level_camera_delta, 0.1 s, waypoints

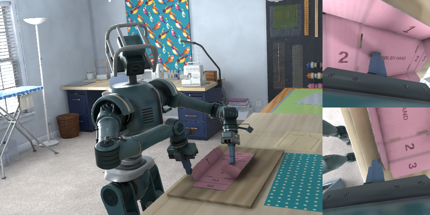R 66 589 1501, 23 95 19, 86 -10 -49, 0. L 265 611 1639, -5 91 -42, -44 -40 -81, 0. Base. Camera 639, -2 21 98, 100 8 0

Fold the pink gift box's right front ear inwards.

R524501482499501500501 L500516500502499499501 B500500500
